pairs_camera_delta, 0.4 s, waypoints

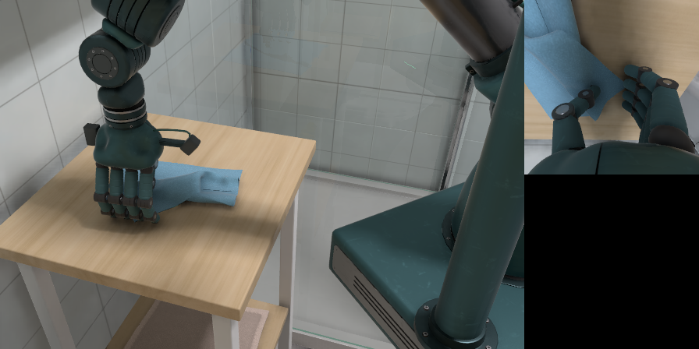R -196 42 831, 0 83 56, -20 55 -81, 35, tips 0 -28 144, 35 26 147, 12 26 147, -12 26 147, -35 26 147. Camera 543, -1 -81 -59

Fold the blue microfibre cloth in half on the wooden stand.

position x=+0 y=+5 z=+6 rotation rx=-0.4 ry=+0.0 rz=+0.0 grip=-4 thumb thumb_x=+0 thumb_y=+4 thumb_z=+0 index index_x=+0 index_y=-2 index_z=+0 middle middle_x=+0 middle_y=-2 middle_z=+0 ring ring_x=+0 ring_y=-2 ring_z=+0 little little_x=+0 little_y=-2 little_z=+0
